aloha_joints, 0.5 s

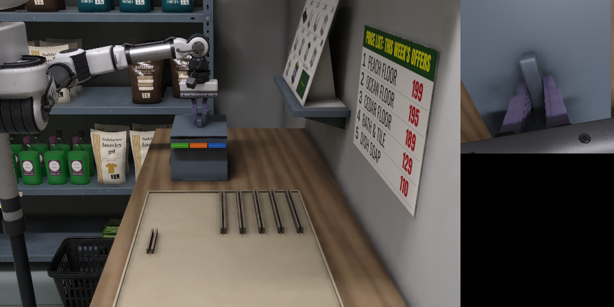R joints -92 94 82 90 -93 -98 92, 617 409 161, 1 1 -100, -100 0 -1, 16. Torso joints 644. Base. Camera 668 -1063 587, 3 94 -34, 100 -3 1
[-1.611, 1.634, 1.431, 1.571, -1.625, -1.705, 1.601, 0.14, 0.644, 0.000, 0.000, 0.000]

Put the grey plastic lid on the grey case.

[-1.610, 1.621, 1.437, 1.569, -1.615, -1.701, 1.605, 0.28, 0.644, 0.000, 0.000, 0.000]
